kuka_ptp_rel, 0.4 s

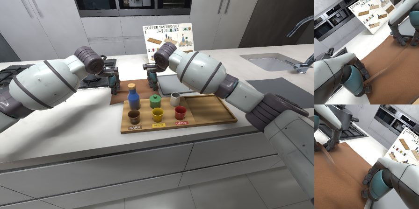R joints 100 24 -66 86 51 -73 35, 873 23 941, -1 0 -100, 93 37 0, 13, tips 21 36 154, 30 68 155, 6 70 155. L joints 92 48 -56 100 50 -77 42, 830 243 941, -1 0 -100, -100 4 1, 13, tips 22 -38 153, 30 -71 154, 6 -72 154. Torso joints 404. Base. Head 0 42. Camera 228 -1 1362, 75 0 -67, 0 -100 0

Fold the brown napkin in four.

R: PTP_REL {A1 0.05, A2 -0.14, A3 0.06, A4 -0.31, A5 0.60, A6 -0.35, A7 -0.22}
R: GRIP(0.0)
R: SET_thumb({thumb_x -0.2, thumb_y 4.3, thumb_z 0.2})
R: SET_index({index_x 0.0, index_y -5.1, index_z -0.7})
R: SET_middle({middle_x 0.0, middle_y -5.4, middle_z 0.3})
L: PTP_REL {A1 -0.17, A2 0.05, A3 0.11, A4 -0.06, A5 0.18, A6 0.25, A7 -0.03}
L: GRIP(0.0)
L: SET_thumb({thumb_x 0.2, thumb_y -5.9, thumb_z -0.3})
L: SET_index({index_x 0.0, index_y 5.4, index_z 0.0})
L: SET_middle({middle_x 0.0, middle_y 6.1, middle_z 0.1})
